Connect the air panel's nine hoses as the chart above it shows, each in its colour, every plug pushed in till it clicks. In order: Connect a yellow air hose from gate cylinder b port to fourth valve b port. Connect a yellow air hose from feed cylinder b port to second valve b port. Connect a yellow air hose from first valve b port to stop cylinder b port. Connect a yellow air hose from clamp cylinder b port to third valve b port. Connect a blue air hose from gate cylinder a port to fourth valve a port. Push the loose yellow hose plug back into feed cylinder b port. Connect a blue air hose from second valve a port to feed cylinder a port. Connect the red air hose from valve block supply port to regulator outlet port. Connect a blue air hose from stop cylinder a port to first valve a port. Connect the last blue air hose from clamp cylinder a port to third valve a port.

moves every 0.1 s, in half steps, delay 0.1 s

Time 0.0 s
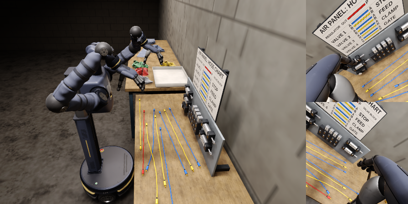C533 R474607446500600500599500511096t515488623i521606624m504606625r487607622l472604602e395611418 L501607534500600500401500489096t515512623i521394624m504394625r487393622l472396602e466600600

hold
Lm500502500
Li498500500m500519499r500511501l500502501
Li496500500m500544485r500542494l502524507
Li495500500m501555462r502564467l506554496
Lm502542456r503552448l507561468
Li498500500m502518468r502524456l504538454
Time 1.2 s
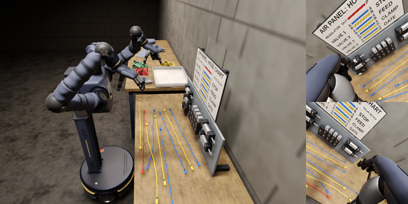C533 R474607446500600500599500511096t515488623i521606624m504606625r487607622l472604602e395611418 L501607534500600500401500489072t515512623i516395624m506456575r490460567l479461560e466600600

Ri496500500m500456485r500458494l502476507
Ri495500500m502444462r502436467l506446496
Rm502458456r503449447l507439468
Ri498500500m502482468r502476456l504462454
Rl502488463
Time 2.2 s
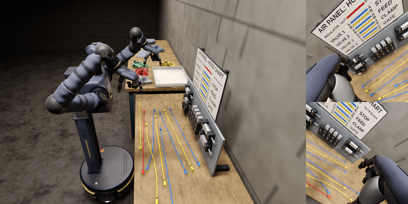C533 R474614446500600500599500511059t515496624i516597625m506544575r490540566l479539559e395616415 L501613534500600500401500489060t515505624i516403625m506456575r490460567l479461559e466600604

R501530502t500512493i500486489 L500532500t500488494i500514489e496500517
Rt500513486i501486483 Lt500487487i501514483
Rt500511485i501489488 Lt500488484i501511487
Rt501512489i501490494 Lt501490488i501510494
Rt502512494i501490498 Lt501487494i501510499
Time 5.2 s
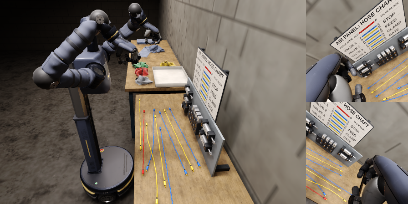C533 R474577446500600500599500511010t518529606i517565608m506543574r490540566l478539559e395578413 L501577534500600500401500489010t518471607i517435608m506456574r490460566l479461560e466560606

hold
B500500499
R500498500 B500500495
B500500487
B500500478
B500500471
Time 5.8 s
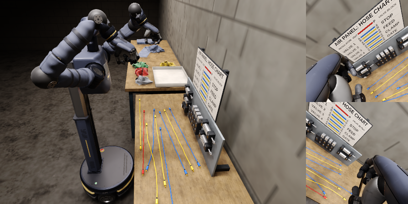C533 R471577444500600500600500508010t518529606i517565608m506543574r490540566l478539559e391578413 L501577531500600500400500492010t518471607i517435608m506456574r490460566l479461560e468560603

R496500498 B500500464
B500500457
L499500498 B500500451
B500500445
B500500439
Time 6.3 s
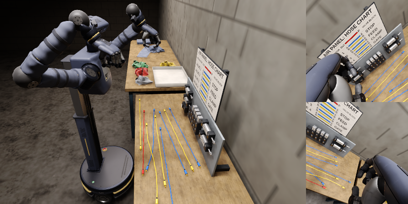C533 R453577432500600500600500491010t518529606i517565608m506543574r490540566l478539559e370578415 L498577512500600500400500509010t518471607i517435608m506456574r490460566l479461560e477560589

B500500433
R497500499 B500500429
L497498499 B500500425
B500500422
R498498501 B500500419
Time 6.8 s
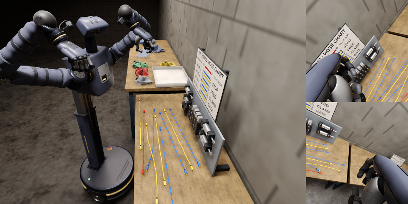C533 R422577419500600500594500465010t518529606i517565608m506543574r490540566l478539559e337579426 L487577485500600500406500535010t518471607i517435608m506456574r490460566l479461560e487560564

B500500418
B500500416
B500500415
B500500415
R498500501 B500500416
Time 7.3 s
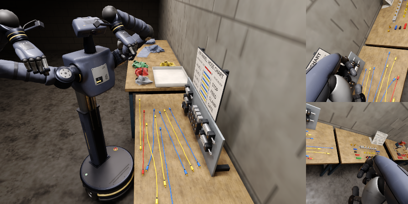C533 R383577415500600500578500438010t518529606i517565608m506543574r490540566l478539559e304579448 L465577458500600500422500562010t518471607i517435608m506456574r490460566l479461560e490560534

B500500418
B500500420
B500500423
B500500427
B500500432
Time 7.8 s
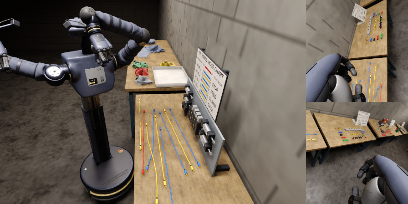C533 R347577423500600500557500418010t518529606i517565608m506543574r490540566l478539559e281579477 L438577440500600500443500582010t518471607i517435608m506456574r490460566l479461560e484560505

B500500436
R503498501 B500500441
B500500448
B500500455
R503500501 L503500501 B500500461
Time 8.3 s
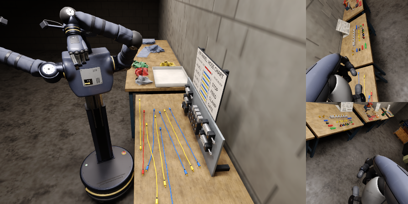C533 R323577435500600500538500408010t518529606i517565608m506543574r490540566l478539559e270578502 L415577433500600500462500592010t518471607i517435608m506456574r490460566l479461560e475560487

B500500467
B500500475
R502500499 L503500501 B500500483
R503500498 L504500500 B500500491
B503500497
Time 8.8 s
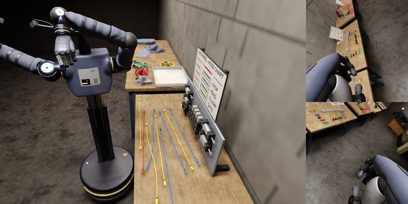C533 R315577441500600500530500405010t518529606i517565608m506543574r490540566l478539559e268578512 L407577431500600500470500595010t518471607i517435608m506456574r490460566l479461560e470560480

B514500500
B530500500
B544500500
B552500500
B552500500
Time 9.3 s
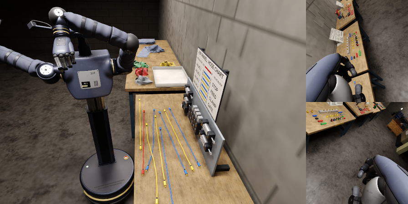C533 R320577425500600500530500405010t518529606i517565608m506543574r490540566l478539559e273578496 L412577415500600500470500595010t518471607i517435608m506456574r490460566l479461560e475560463

B545500500
B532500500
B516500500
R495494522 B504500503
B499500509
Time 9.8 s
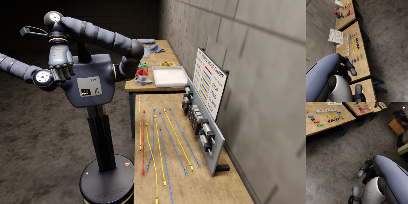C533 R325577410500600500530500405010t518529606i517565608m506543574r490540566l478539559e277578482 L417577400500600500470500595010t518471607i517435608m506456574r490460566l479461560e480560450

B499500518
B500500526
R507502489 B500500534
B500500540
B500500547
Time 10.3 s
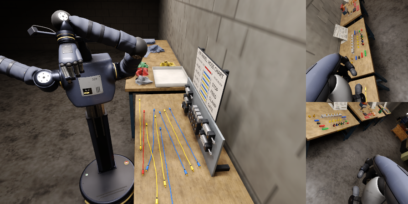C533 R335577403500600500540500408010t518529606i517565608m506543574r490540566l478539559e281578469 L428577402500600500460500592010t518471607i517435608m506456574r490460566l479461560e485560458

R500498507 L501498509 B500500553
L501498506 B500500559
B500500565
R505500497 B500500570
B500500574
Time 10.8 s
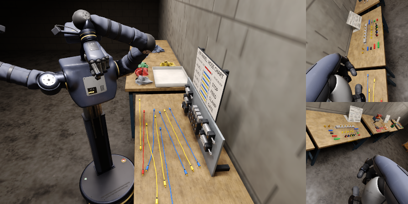C533 R361577391500600500560500420010t518529606i517565608m506543574r490540566l478539559e293578443 L451577412500600500440500580010t518471607i517435608m506456574r490460566l479461560e495560479

B500500577
B500500580
B500500582
R500500500 B500500584
L501500502 B500500585
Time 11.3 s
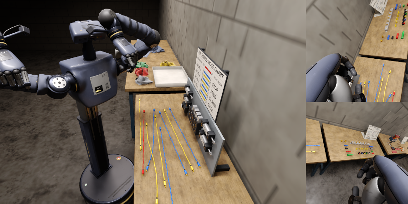C533 R398577385500600500581500441010t518529606i517565608m506543574r490540566l478539559e318578415 L478577432500600500419500559010t518471607i517435608m506456574r490460566l479461560e500560508

B500500585
B500500584
B500500582
B500500579
B500500576
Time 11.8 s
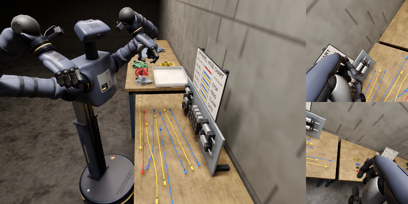C533 R437577391500600500595500468010t518529606i517565608m506543574r490540566l478539559e351578394 L498577459500600500405500532010t518471607i517435608m506456574r490460566l479461560e496560539

B500500573
B500500569
B500500564
B500500558
L499500498 B500500551
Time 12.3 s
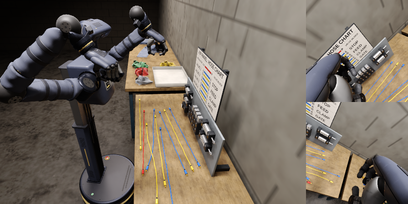C533 R466577403500600500600500493010t518529606i517565608m506543574r490540566l478539559e382578385 L508577485500600500400500507010t518471607i517435608m506456574r490460566l479461560e486560562

R497500499 B500500544
B500500538
B500500531
R497500499 B500500523
B500500515
